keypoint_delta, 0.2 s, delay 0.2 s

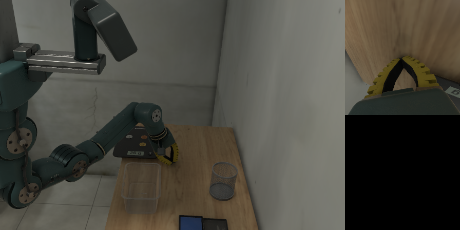R 37 765 1021, 37 92 15, -86 40 -32, 0. Base. Camera 775, 3 49 87, 100 -5 0

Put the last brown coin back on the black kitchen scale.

R470505482509499465507499475
